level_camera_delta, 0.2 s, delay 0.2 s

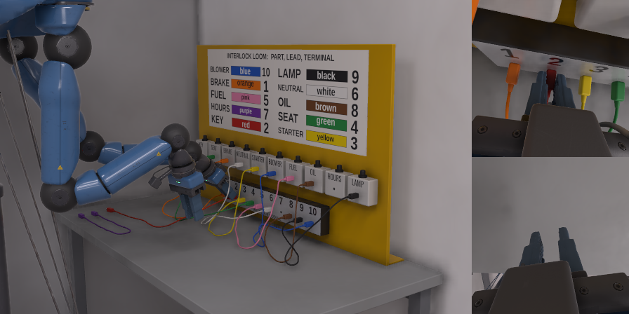R -120 461 1649, 18 97 18, 69 0 -72, 24. L -27 519 2097, 56 73 38, 56 0 -83, 13. Base. Camera 596, 0 18 98, 100 2 0

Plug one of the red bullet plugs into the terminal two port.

R501501501500500500500 L502499501500500499511
